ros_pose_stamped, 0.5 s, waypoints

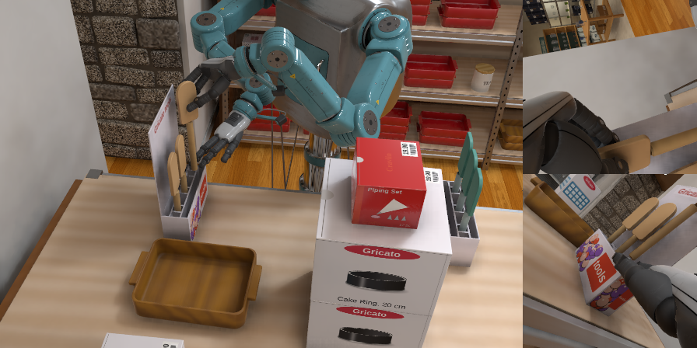R 510 154 1156, 41 4 -91, 87 27 40, 30, tips 56 104 74, 27 144 97, 5 153 102. L 606 196 1396, 82 -1 -57, 0 100 -1, 1, tips 16 -36 123, 22 -53 126, 6 -53 125. Camera 1095 1087 2041, -47 -61 -64, -79 61 0
right_pose: {position: {x: 0.5104, y: 0.1538, z: 1.1559}, orientation: {x: 0.588, y: 0.781, z: 0.143, w: 0.154}}
right_gripper: {position: 0.0296}
right_thumb: {thumb_x: 0.0558, thumb_y: 0.1039, thumb_z: 0.0740}
right_index: {index_x: 0.0271, index_y: 0.1438, index_z: 0.0967}
right_middle: {middle_x: 0.0048, middle_y: 0.1531, middle_z: 0.1022}
left_pose: {position: {x: 0.6058, y: 0.1964, z: 1.3962}, orientation: {x: -0.001, y: 0.885, z: -0.005, w: 0.466}}
left_gripper: {position: 0.0014}
left_thumb: {thumb_x: 0.0156, thumb_y: -0.0365, thumb_z: 0.1235}
left_index: {index_x: 0.0216, index_y: -0.0527, index_z: 0.1256}
left_middle: {middle_x: 0.0058, middle_y: -0.0531, middle_z: 0.1246}

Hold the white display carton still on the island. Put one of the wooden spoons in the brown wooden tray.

right_pose: {position: {x: 0.5094, y: 0.1528, z: 1.1497}, orientation: {x: 0.590, y: 0.783, z: 0.131, w: 0.146}}
right_gripper: {position: 0.0150}
right_thumb: {thumb_x: 0.0558, thumb_y: 0.1039, thumb_z: 0.0739}
right_index: {index_x: 0.0267, index_y: 0.1390, index_z: 0.1015}
right_middle: {middle_x: 0.0061, middle_y: 0.1453, middle_z: 0.1101}
left_pose: {position: {x: 0.5502, y: 0.2637, z: 1.3976}, orientation: {x: -0.144, y: 0.896, z: -0.005, w: 0.421}}
left_gripper: {position: 0.0000}
left_thumb: {thumb_x: 0.0216, thumb_y: -0.0735, thumb_z: 0.1044}
left_index: {index_x: 0.0185, index_y: -0.0258, index_z: 0.1107}
left_middle: {middle_x: 0.0050, middle_y: -0.0409, middle_z: 0.1186}
